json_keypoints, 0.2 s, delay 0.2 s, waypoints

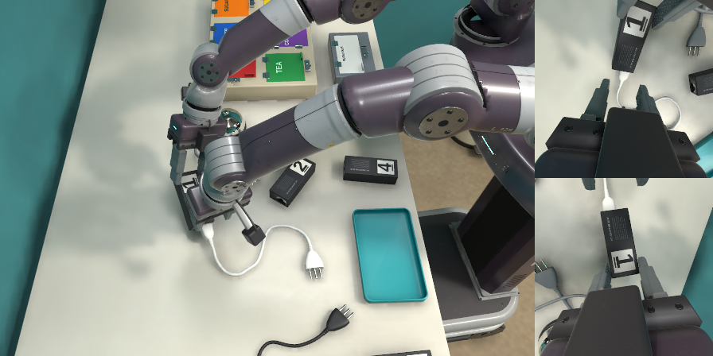R 684 -18 883, 31 37 -88, 85 32 43, 47. L 647 94 904, 21 -20 -96, -93 -34 -13, 46. Camera 599 512 1644, -7 -55 -83, -99 14 -1
{"right": {"points": [646.7, -63.1, 987.8, 655.3, -28.9, 868.4, 711.8, -7.7, 897.1]}, "left": {"points": [622.1, 117.0, 1019.3, 616.4, 82.3, 899.9, 678.0, 104.7, 908.7]}}

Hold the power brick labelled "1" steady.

{"right": {"points": [641.9, -61.9, 988.4, 654.0, -26.4, 870.8, 702.5, -7.9, 895.4]}, "left": {"points": [620.5, 118.6, 1018.5, 613.2, 84.4, 899.1, 675.2, 105.7, 907.5]}}
